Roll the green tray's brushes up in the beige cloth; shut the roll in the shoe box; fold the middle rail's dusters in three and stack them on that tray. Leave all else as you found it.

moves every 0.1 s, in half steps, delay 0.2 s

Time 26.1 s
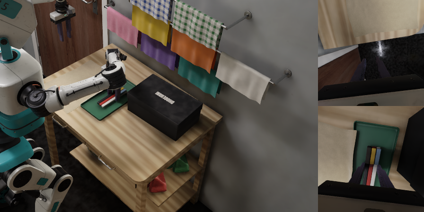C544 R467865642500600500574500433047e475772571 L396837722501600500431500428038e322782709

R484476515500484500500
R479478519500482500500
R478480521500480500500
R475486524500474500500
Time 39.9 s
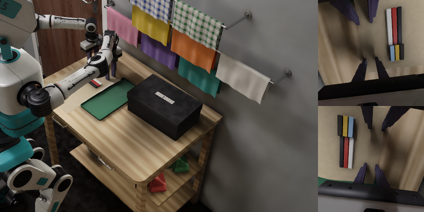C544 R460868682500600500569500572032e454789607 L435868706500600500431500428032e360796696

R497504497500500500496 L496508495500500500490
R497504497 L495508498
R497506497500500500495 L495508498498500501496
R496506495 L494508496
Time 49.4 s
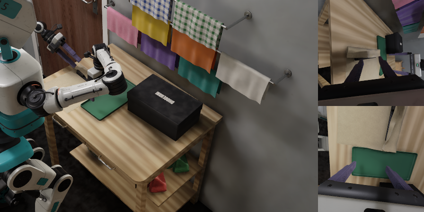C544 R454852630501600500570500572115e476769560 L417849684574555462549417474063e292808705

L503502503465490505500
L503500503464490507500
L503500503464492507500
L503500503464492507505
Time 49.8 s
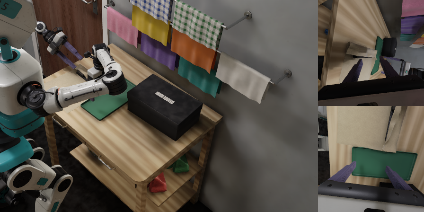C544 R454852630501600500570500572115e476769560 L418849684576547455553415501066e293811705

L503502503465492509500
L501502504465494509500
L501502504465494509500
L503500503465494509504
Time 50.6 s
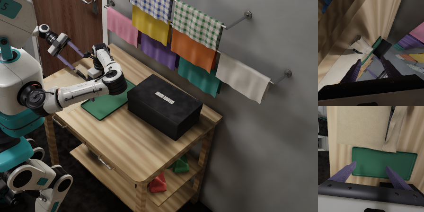C544 R454852630501600500570500572115e476769560 L419849686576528441561437548078e297819704

L501504504464498512500e518542485
L504502505464498512504e520542484
L504502505466500513500e522540483
L501504504466500513503e523540483
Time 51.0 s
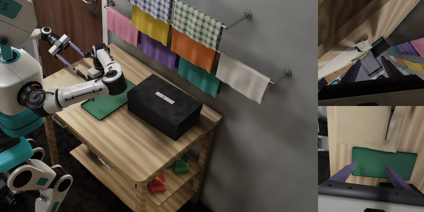C544 R454852630501600500570500572115e476769560 L420849687575518436564458564082e301827701

L501502504466500513500e523538481
L502504506466502513500e527536481
L504504505466502513500
L503504503468504512500e527526486
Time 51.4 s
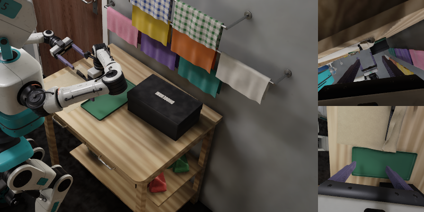C544 R454852630501600500570500572115e476769560 L420850688573508433568482571085e306836697

L501500504479502508500
L501500502493500503503
hold
hold
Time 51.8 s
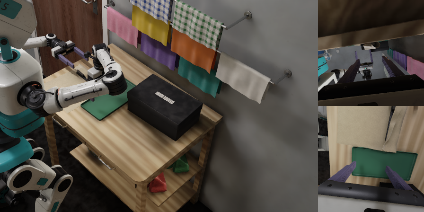C544 R454852630500600499570500572115e476769560 L420851689572500431569501572085e310839695

hold
hold
hold
hold
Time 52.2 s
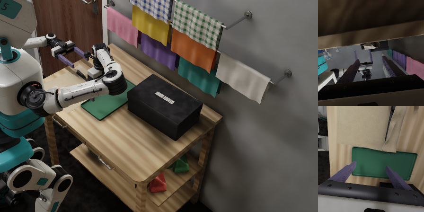C544 R454852630501600500570500572115e476769560 L420851689572500431569500572088e310839695

L499502498500500500497
L501508497
L502512499
L502512499
L501510497
L501510497500500500497
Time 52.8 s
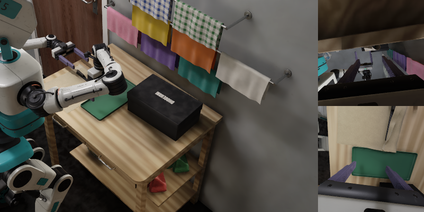C544 R454852630501600500570500572115e476769560 L421853689572500431569500572085e310840694

L501512497
L501512497
L502512499
L502510499
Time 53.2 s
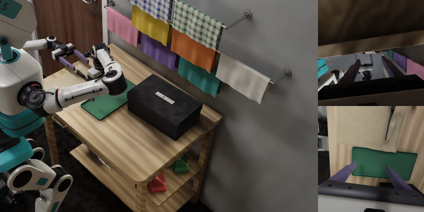C544 R454852630501600500570500572115e476769560 L421855688572500431569500572082e311841694

L501510497
L501512497500500500497
L502512499
L502512499
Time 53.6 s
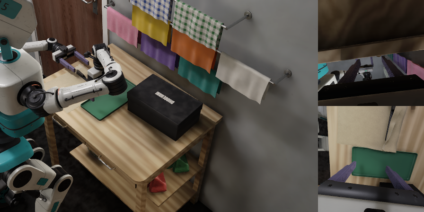C544 R454852630501600500570500572115e476769560 L421857688572500431569500572082e312842693

L501512497
L501512497
L501512497
L501510497
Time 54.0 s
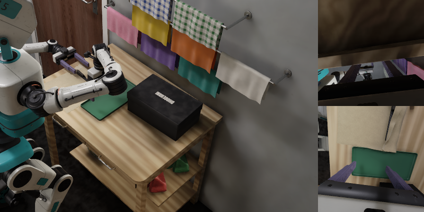C544 R454852630501600500570500572115e476769560 L422860687572500431569500572079e313842692

L502510499
L500510500
L500508500
L500508500
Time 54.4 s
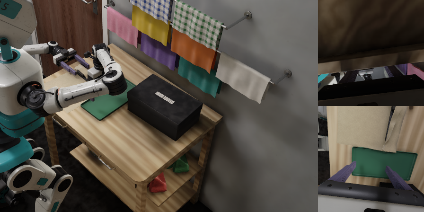C544 R454852630501600500570500572115e476769560 L422862687572500431569500572079e314843692

L500510500
L500508500
L500504500
hold
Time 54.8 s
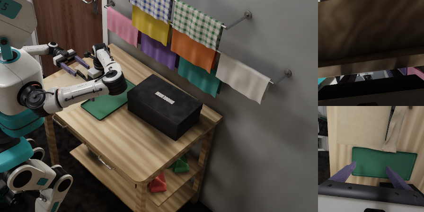C544 R454852630501600500570500572115e476769560 L422864687572500431569500572079e315844691

hold
L500500500500500500492
L500500500502500499484
hold
L500500500500500500476
hold
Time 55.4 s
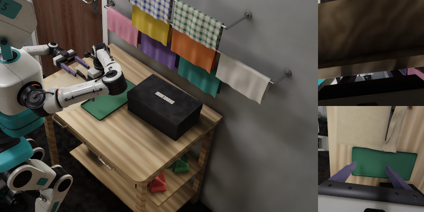C544 R454852630501600500570500572115e476769560 L422864687572500431569500572079e315844691

L500500500500500500486
hold
L500500500500500500478
hold
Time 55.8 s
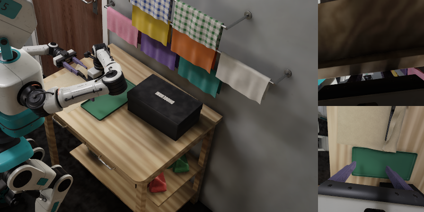C544 R454852630501600500570500572115e476769560 L422864687572500430570500572048e315844691

hold
hold
hold
hold
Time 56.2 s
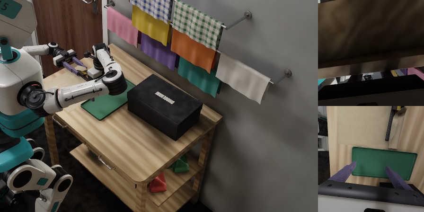C544 R454852630501600500570500572115e476769560 L422864687572500430570500572046e315844691

hold
hold
hold
hold
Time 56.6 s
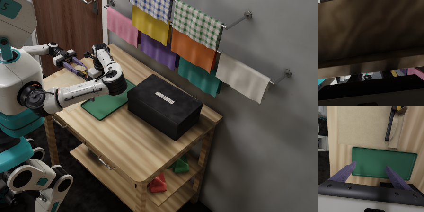C544 R454852630501600500570500572115e476769560 L422864687572500430570500572046e315844691

hold
hold
hold
hold
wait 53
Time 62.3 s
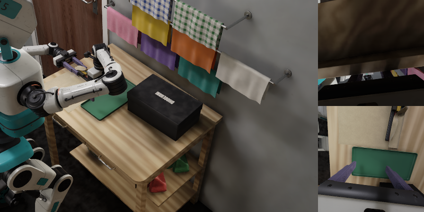C544 R454852630501600500570500572115e476769560 L422864687572500430570500572046e315844691

hold
hold
hold
hold
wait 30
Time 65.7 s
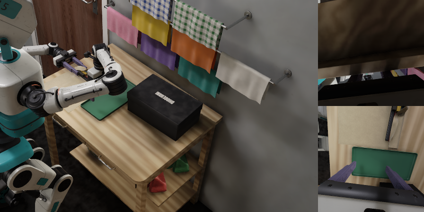C544 R454852630501600500570500572115e476769560 L422864687572500430570500572046e315844691

hold
hold
hold
hold
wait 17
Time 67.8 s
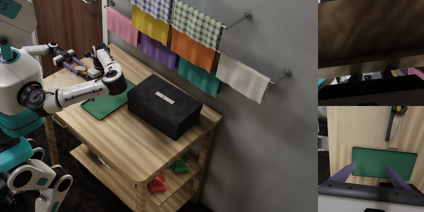C544 R454852630501600500570500572115e476769560 L422864687572500430570500572046e315844691

hold
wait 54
L497496497511500489500
L496492495522500479500
L496488495525500476500
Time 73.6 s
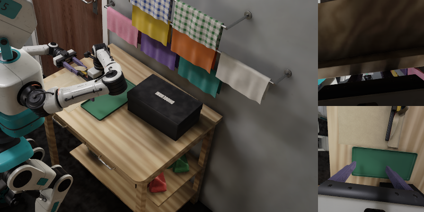C544 R454852630501600500570500572115e476769560 L422864687572500430570499572046e314844691

L495486498525500476500
L494486496524500474500
L494488496524500474500
L496488495524502474500
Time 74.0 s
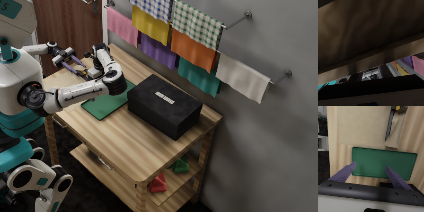C544 R454852630500600500570500572115e476769560 L421862686572501431567473569047e312845690

L495488493524502474500
L495490491524500474500
L493492494524500474500
L493490494524500474500
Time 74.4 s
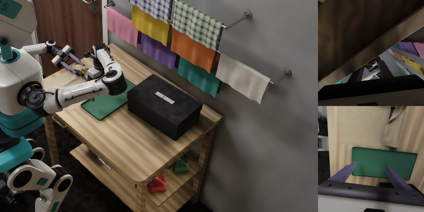C544 R454852630500600500570500572115e476769560 L420860685572500430560449562046e310846689

L493492492524500474500e489500498
L493492492524500474500e487498499
L493494492525500476500e492504495
L493494492525500476500
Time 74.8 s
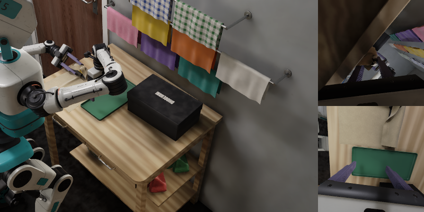C544 R454852630500600500570500572115e476769560 L418858683572500430548428550047e308846688

L493496492523500476500
L493494492524500474500
L493496492524500474500
L493498492524500474500
